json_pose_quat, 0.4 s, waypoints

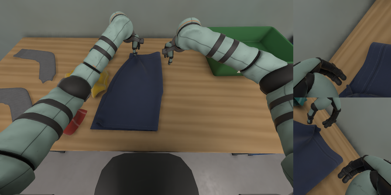R 624 -108 92, -1 0 -100, 98 20 -1, 40, tips 13 13 104, 17 66 105, 4 66 105. L 709 55 76, -1 -3 -100, -97 23 0, 42, tips 13 -12 104, 18 -67 105, 3 -67 105. Base. Head 0 48. Camera 177 -1 480, 50 0 -87, 0 -100 0
{"right": {"position": [0.624, -0.108, 0.092], "rotation": [0.005, -0.631, -0.775, 0.005], "gripper": 0.040, "thumb": [0.013, 0.013, 0.104], "index": [0.017, 0.066, 0.105], "middle": [0.004, 0.066, 0.105]}, "left": {"position": [0.709, 0.055, 0.076], "rotation": [0.013, 0.622, -0.783, 0.009], "gripper": 0.042, "thumb": [0.013, -0.012, 0.104], "index": [0.018, -0.067, 0.105], "middle": [0.003, -0.067, 0.105]}, "base": [0.000, 0.000, 0.000], "head": [-0.001, 0.839]}

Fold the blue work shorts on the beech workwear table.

{"right": {"position": [0.708, -0.085, 0.059], "rotation": [-0.003, -0.621, -0.784, 0.000]}, "left": {"position": [0.725, 0.041, 0.045], "rotation": [-0.001, 0.616, -0.788, 0.000], "gripper": 0.041, "thumb": [0.013, -0.013, 0.104], "index": [0.018, -0.066, 0.105]}, "head": [-0.002, 0.839]}
